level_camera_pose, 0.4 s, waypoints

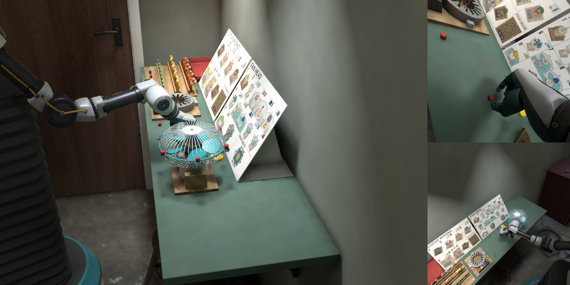R -119 808 1428, 4 100 -5, 65 1 76, 13, tips 15 27 124, 15 67 126, 6 44 74, -10 40 66, -21 39 59. Base. Camera 848, 0 50 87, 100 1 0
R470702607504600495565501576013t500500500i500500500m500500500r500500500l500500500 B500500500

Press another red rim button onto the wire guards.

R471702606500600500565500576013i501499500
